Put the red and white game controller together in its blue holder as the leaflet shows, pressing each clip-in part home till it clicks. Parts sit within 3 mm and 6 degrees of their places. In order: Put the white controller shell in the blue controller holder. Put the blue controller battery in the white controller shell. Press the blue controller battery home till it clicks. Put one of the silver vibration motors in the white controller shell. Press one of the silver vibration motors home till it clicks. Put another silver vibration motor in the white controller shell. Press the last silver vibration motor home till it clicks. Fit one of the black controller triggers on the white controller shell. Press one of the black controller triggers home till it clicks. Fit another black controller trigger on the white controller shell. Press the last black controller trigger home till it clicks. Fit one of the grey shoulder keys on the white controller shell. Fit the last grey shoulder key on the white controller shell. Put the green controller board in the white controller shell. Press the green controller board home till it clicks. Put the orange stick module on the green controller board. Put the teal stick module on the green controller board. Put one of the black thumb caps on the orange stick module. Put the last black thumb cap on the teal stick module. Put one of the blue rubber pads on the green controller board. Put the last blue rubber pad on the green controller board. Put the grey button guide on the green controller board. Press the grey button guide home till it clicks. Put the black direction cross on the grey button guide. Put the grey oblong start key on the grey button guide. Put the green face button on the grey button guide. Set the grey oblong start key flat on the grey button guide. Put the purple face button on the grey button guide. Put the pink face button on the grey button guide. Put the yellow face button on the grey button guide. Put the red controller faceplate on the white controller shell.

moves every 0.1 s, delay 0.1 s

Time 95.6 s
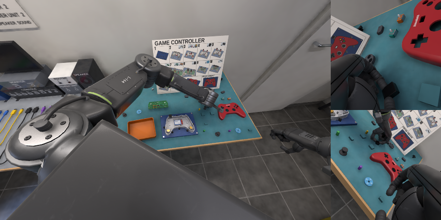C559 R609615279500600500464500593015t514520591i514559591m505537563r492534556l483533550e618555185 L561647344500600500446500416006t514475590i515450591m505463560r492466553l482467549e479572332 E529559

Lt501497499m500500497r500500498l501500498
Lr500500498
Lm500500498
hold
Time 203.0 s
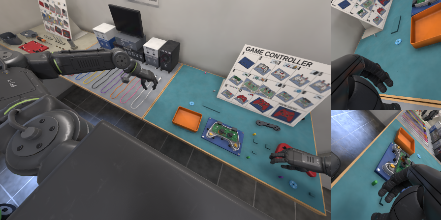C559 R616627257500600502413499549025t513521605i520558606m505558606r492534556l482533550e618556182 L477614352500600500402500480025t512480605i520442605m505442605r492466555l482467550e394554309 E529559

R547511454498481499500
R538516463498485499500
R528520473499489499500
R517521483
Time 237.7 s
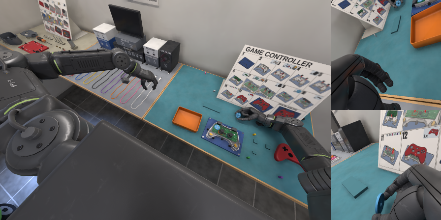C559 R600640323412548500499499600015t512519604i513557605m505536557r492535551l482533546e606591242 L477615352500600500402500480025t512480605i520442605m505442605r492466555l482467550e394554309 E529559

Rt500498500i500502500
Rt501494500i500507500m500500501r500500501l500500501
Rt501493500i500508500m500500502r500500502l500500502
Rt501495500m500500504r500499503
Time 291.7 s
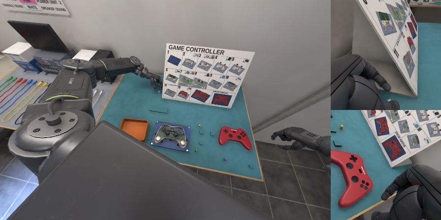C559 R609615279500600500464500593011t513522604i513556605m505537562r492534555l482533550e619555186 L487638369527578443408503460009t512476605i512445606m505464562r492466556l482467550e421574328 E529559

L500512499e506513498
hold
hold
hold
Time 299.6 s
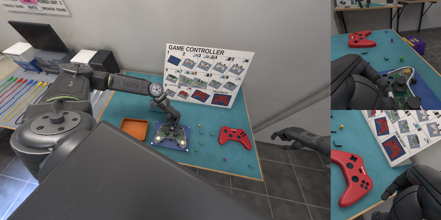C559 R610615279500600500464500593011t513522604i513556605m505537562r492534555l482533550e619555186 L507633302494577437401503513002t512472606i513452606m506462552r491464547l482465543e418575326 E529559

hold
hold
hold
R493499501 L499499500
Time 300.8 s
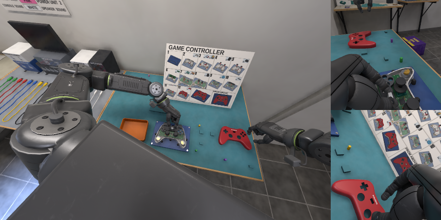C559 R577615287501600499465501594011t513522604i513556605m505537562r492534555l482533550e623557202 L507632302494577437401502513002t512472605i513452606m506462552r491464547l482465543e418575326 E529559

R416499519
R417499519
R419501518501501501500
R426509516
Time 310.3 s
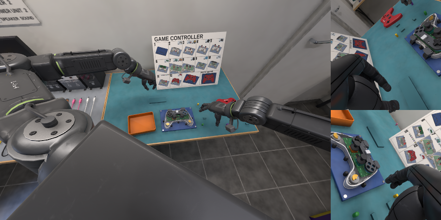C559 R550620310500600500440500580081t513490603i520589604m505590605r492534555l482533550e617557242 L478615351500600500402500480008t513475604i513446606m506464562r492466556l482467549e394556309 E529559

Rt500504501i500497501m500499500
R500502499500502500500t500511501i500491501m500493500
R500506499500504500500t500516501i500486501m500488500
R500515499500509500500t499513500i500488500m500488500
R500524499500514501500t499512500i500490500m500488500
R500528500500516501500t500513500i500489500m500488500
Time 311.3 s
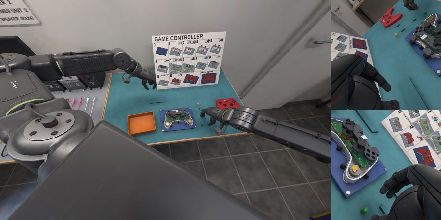C559 R550632311500600500459500591028t512521605i520561606m505562605r492534555l482533550e615569242 L478615351500600500402500480008t513475604i513446606m506464562r492466556l482467549e394556309 E529559

Rt500503500i500495500m500495500
R500501499500501500500t500502499i500497499m500499499
Rt500499500i500498500m500499500
R500500498t500502500i500498500m500498500
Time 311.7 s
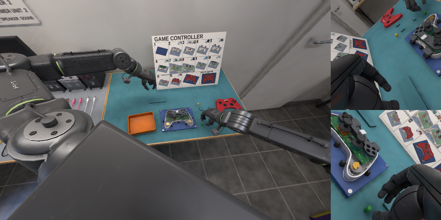C559 R550634311500600500462500593018t512524604i520554605m505556605r492534555l482533550e615570242 L478615351500600500402500480008t513475604i513446606m506464562r492466556l482467549e394556309 E529559

Rt501506499i500497499m500496499r499500499l500500499
R500501498t500501500i500501500m500499500r499500500l500499500
R499505498
R498509497r500500501l500500501
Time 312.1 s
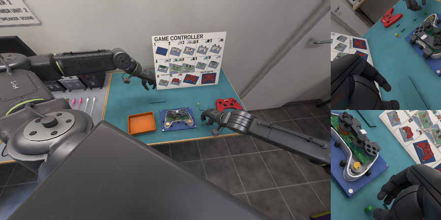C559 R549634311500600500462500593015t513526604i520554605m505554605r491534555l482532550e614571242 L478615351500600500402500480008t513475604i513446606m506464562r492466556l482467549e394556309 E529559

R498514497
R498517497t500499500
R499515498
R500510498
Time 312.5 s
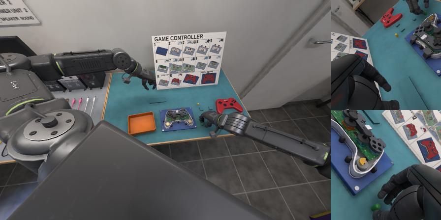C559 R549639310500600500462500593017t513525604i520555605m505554605r491534556l482533550e614574242 L478615351500600500402500480008t513475604i513446606m506464562r492466556l482467549e394556309 E529559

R500505499
R500502499
hold
hold
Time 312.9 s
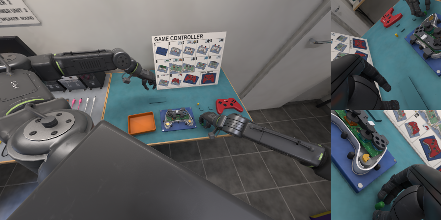C559 R549641310500600500462500593017t512525604i520555605m505554605r491534556l482533550e613575242 L478615351500600500402500480008t513475604i513446606m506464562r492466556l482467549e394556309 E529559

Rt500501500i500498500m500499500
Rt500505500i500495500m500495500
Ri500494500
Rt500504500i500494500m500495500
Rt500504500i500494500m500495500
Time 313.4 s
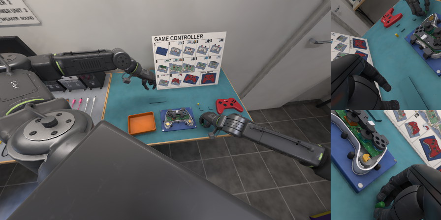C559 R549641310500600500462500593007t513529604i520549606m505549605r491534556l482533550e613575242 L478615351500600500402500480008t513475604i513446606m506464562r492466556l482467549e394556309 E529559

Rt500504500i500494500m500495500
Rt500504500i500494500m500495500
Rt500502499i500498499m500499499
Ri499499499r500500499l500500499
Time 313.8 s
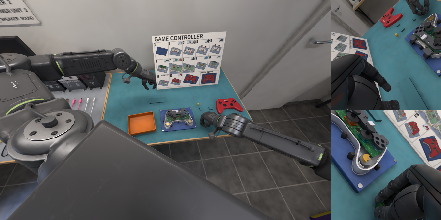C559 R549641310500600500462500593002t513530605i520544606m505546606r491534556l482533550e613575242 L478615351500600500402500480008t513475604i513446606m506464562r492466556l482467549e394557309 E529559

Ri500501499r500500498l500500498
Rt501503499i500502500m500499499
Ri501503500
hold
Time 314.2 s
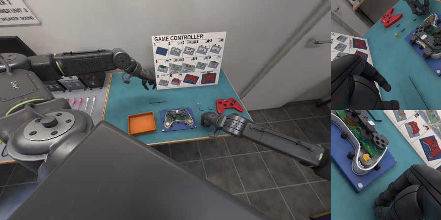C559 R549641310500600500462500593001t513530604i519542605m505547605r491534554l482533549e613575242 L478615351500600500402500480008t513475604i513446606m506464562r492466556l482467549e394556309 E529559

hold
Ri500502501m500498500
Rt500501500i500501500m500499500
Rt500499500m500501500
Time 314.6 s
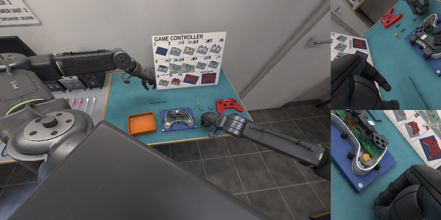C559 R549641310500600500462500593001t513531604i519543606m505546605r491534554l482533549e613575242 L478615351500600500402500480008t513475604i513446606m506464562r492466556l482467549e394556309 E529559

Rt500498500i500501500m500502500
Rt500497500i500502501m500503500
Rt500497500i500502501m500503500
Rt500493500i499509501m500507500
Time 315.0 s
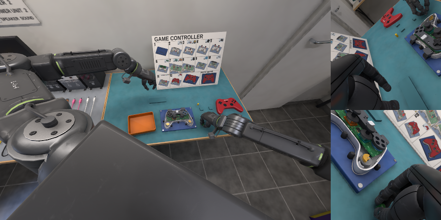C559 R549641310500600500462500593006t513528604i520545606m505549605r491534554l482533549e613575242 L478615351500600500402500480008t513475604i513446606m506464562r492466556l482467549e394556309 E529559

Rt500496500i499509499m500505500r500500501l500500501
Rt500498500i500508499
Ri501507499r500500502
Ri501503499r500500501l501500501
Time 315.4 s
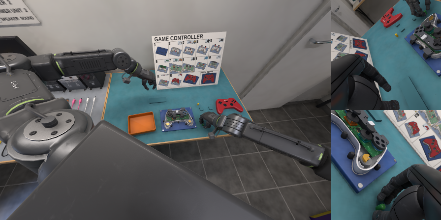C559 R549641310500600500462500593017t513524604i519554606m505554605r492534555l482533549e613575242 L478615351500600500402500480008t513475604i513446606m506464562r492466556l482467549e394556309 E529559

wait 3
R500499498
R500497498
R500493499e501493503
R500489499
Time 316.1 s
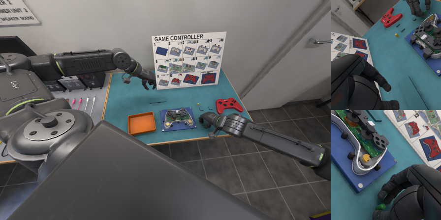C559 R549640310500600500462500593017t513524604i520554605m505554605r492534555l482533550e613574242 L478615351500600500402500480008t513475604i513446606m506464562r492466556l482467549e394556309 E529559

R500486499
R500485499
R500486499
R500489498
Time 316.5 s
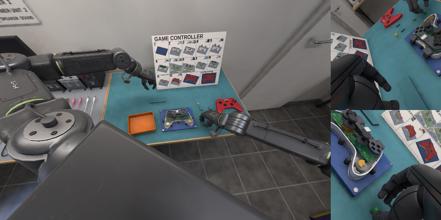C559 R549635310500600500462500593017t513524604i520554605m505554605r492534555l482533550e614571243 L478615351500600500402500480008t513475604i513446606m506464562r492466556l482467549e394556309 E529559

R501492499
hold
hold
hold
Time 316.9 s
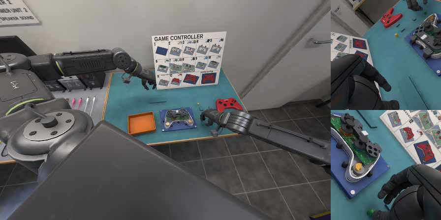C559 R549634310500600500462500593017t513524604i520554605m505554605r492534555l482533550e615570243 L478615351500600500402500480008t513475604i513446606m506464562r492466556l482467549e394556309 E529559

R501504498
R502509498
R503514498
R502517498
R501515498
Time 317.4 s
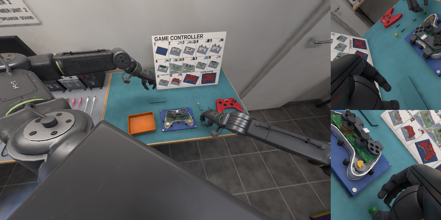C559 R549637310500600500462500593017t513524604i520554605m505554605r492534555l482533550e614572242 L478615351500600500402500480008t513475604i513446606m506464562r492466556l482467549e394556309 E529559

R500511498
R501506499
hold
hold
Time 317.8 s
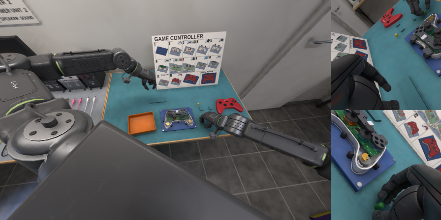C559 R549640310500600500462500593017t513524604i520554605m505554605r492534555l482533550e614574242 L478615351500600500402500480008t513475604i513446606m506464562r492466556l482467549e394556309 E529559

hold
hold
Rt500505500i500496500m500495500
R499500498
Ri500495500m500495500
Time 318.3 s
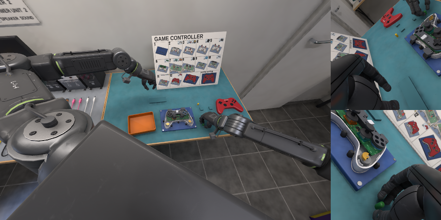C559 R549641310500600500462500593011t513527604i520552605m505551605r492534555l482533550e614574242 L478615351500600500402500480008t513475604i513446606m506464562r492466556l482467549e394556309 E529559

Rt500504500i500495500m500495500
R500499499t500504500i500495500m500495500
Rt500504500i500495500m500495500
Rt500499500i500495500m500499500
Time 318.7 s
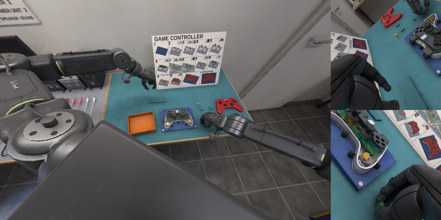C559 R549641310500600500462500593003t513530605i520547606m506546606r492534555l482533550e614574242 L478615351500600500402500480008t513475604i513446606m506464562r492466556l482467549e394556309 E529559

Rt500503499i500499499m500498499
Rr500500499l500500499
hold
Rr500500498l500500498
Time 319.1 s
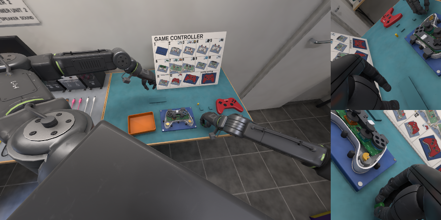C559 R549641310500600500462500593003t513530605i520546605m506545606r492534555l482533549e614574242 L478615351500600500402500480008t513475604i513446606m506464562r492466556l482467549e394556309 E529559

hold
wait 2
R500496499
R500492499
R499482499
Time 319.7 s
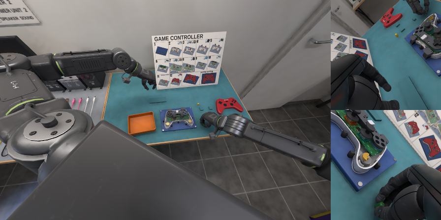C559 R549640310500600500462500593003t513530605i520547605m506546606r492534553l482533548e614574242 L478615351500600500402500480008t513475604i513446606m506464562r492466556l482467549e394556309 E529559

R497472500
R490463505500501499500e500479512
R480459510501502498500e493480523
R466464518501504498500e482485538
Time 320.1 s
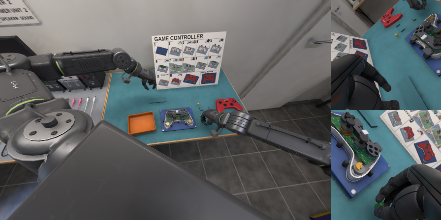C559 R547631311500600500463500593003t513530605i520547605m506546606r492534553l482533548e614568245 L478615351500600500402500480008t513475604i513446606m506464562r492466556l482467549e394556309 E529559

R455473523501505497500
R450486526501505497500
R452497524501505497500
R463510518
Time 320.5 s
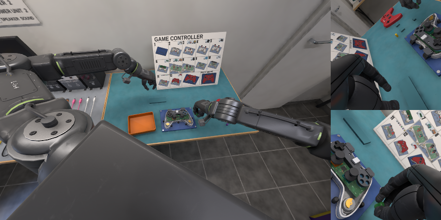C559 R534623319504600501468500595003t513530605i520547605m506546606r492534553l482533548e603568260 L478615351500600500402500480008t513475604i513446606m506464562r492466556l482467549e394557309 E529559

R476518511502503499500
R488520505
R496517501
hold
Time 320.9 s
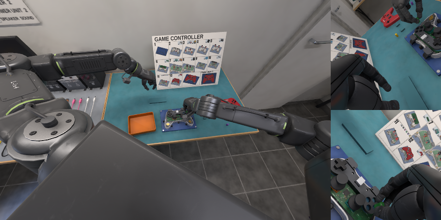C559 R526629323505600502471500596003t513530605i520547605m506546606r492534553l482533548e597573265 L478615351500600500402500480008t513475604i513446606m506464562r492466556l482467549e394557309 E529559

R500505499
hold
hold
hold
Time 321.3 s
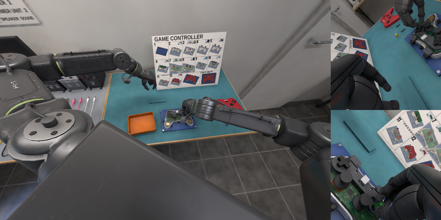C559 R525631323505600502471499596003t513531605i520547605m506546606r492534553l482533548e597574265 L478615351500600500402500480008t513475604i513446606m506464562r492466556l482467549e394557309 E529559

hold
R500500498
R499502497
hold
R500502498
R501502499
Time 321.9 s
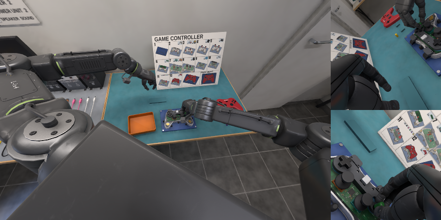C559 R525631323505600502471499596003t513531605i520547605m506546606r492534553l482533548e597575265 L478615351500600500402500480008t513475604i513446606m506464562r492466556l482467549e394557309 E529559

R501502499
R501502500
R501502500
R500502499
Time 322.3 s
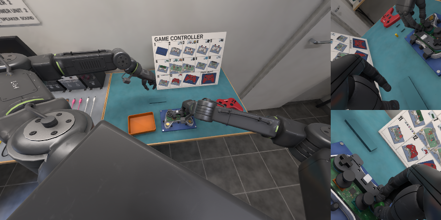C559 R525632323505600502471499596003t513531605i520547605m506546606r492534553l482533548e597575265 L478615351500600500402500480008t513475604i513446606m506464562r492466556l482467549e394557309 E529559

R500502498
R500502498
R500503499
R500503499
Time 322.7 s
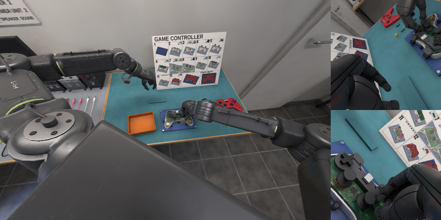C559 R525633323505600502471499596003t513531605i520547605m506545606r492534553l482533548e596576265 L478615351500600500402500480008t513475604i513446606m506464562r492466556l482467549e394557309 E529559

R500503499e499498502
R501503498
R500499499e500501500
hold
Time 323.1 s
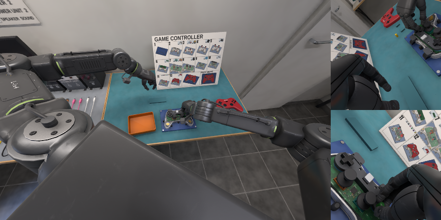C559 R525633323505600503471499596003t513530605i520546605m506545605r492534553l482533548e597575265 L478615351500600500402500480008t513475604i513446606m506464562r492466556l482467549e394557309 E529559

hold
hold
hold
hold
